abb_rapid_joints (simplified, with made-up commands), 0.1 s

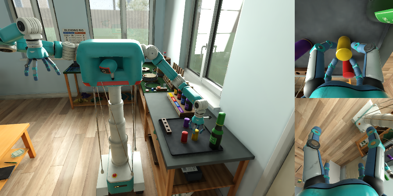R joints 82 81 -52 116 -68 105 148, 367 -317 548, 0 0 -100, 0 100 0, 126, tips 0 -73 123, 72 0 123, 0 72 123, -72 0 123. L joints 2 44 1 75 -136 83 34, 328 572 84, -2 0 -100, 71 71 -1, 51, tips 0 33 123, 31 0 123, 0 -32 123, -31 0 123. Torso joints 585. Base. Camera 1194 75 793, -89 14 -44, 15 99 2
T_ROB_R: MoveAbsJ [82.3,81.2,-51.5,116.4,-67.9,105.2,148.3], v10, fine, tool0;
T_ROB_R: g_MoveTo 126.1;
T_ROB_R: Set_thumb [0.0,-72.6,123.2];
T_ROB_R: Set_index [72.4,0.0,123.3];
T_ROB_R: Set_middle [0.0,72.4,123.3];
T_ROB_R: Set_ring [-72.4,0.0,123.3];
T_ROB_L: MoveAbsJ [1.6,44.0,1.4,75.3,-135.6,82.6,34.3], v10, fine, tool0;
T_ROB_L: g_MoveTo 51.0;
T_ROB_L: Set_thumb [0.0,32.5,123.0];
T_ROB_L: Set_index [31.4,0.0,122.9];
T_ROB_L: Set_middle [0.0,-31.9,122.8];
T_ROB_L: Set_ring [-31.3,0.0,122.9];
Set_torso [584.6];
Set_base [0.0,0.0,0.0];

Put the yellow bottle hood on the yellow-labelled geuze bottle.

T_ROB_R: Set_thumb [0.0,-72.5,123.2];
T_ROB_R: Set_index [72.3,0.0,123.3];
T_ROB_R: Set_middle [0.0,72.3,123.3];
T_ROB_R: Set_ring [-72.3,0.0,123.3];
T_ROB_L: MoveAbsJ [2.0,42.6,1.8,73.5,-136.9,81.7,33.1], v80, fine, tool0;
T_ROB_L: g_MoveTo 47.4;
T_ROB_L: Set_thumb [0.0,30.8,122.3];
T_ROB_L: Set_index [27.8,0.0,122.3];
T_ROB_L: Set_middle [0.0,-28.7,122.2];
T_ROB_L: Set_ring [-27.7,0.0,122.4];
